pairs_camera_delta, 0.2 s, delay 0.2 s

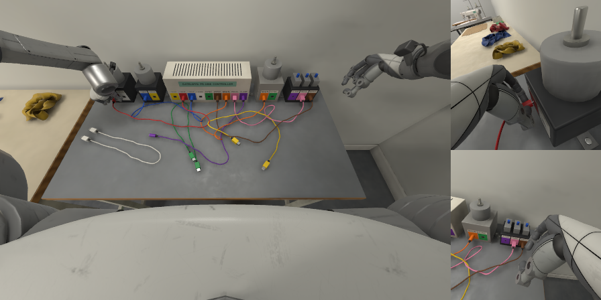R 391 -204 495, -33 36 87, 26 -85 45, 13, tips 16 30 122, 18 71 123, 7 47 80, -11 44 71. L -540 -246 738, 2 11 99, 100 4 -2, 0, tips 18 -39 121, 19 -63 123, 7 -48 67, -11 -47 60. Base. Head 0 62. Camera 1390, 0 -47 -88

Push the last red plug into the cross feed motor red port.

R: position x=+0 y=-1 z=+1 rotation rx=-0.1 ry=+0.0 rz=+0.0 grip=-1 thumb thumb_x=+0 thumb_y=+0 thumb_z=+0 index index_x=-1 index_y=+0 index_z=+0 middle middle_x=+0 middle_y=+0 middle_z=+0 ring ring_x=+0 ring_y=+0 ring_z=-1 | L: position x=-1 y=-10 z=+8 rotation rx=+0.1 ry=+0.1 rz=+0.1 thumb thumb_x=+3 thumb_y=-31 thumb_z=-15 index index_x=+6 index_y=+28 index_z=-19 middle middle_x=+0 middle_y=+0 middle_z=+0 ring ring_x=+0 ring_y=+0 ring_z=+0 | base forward=+0 left=+0 turn_left=+0.0
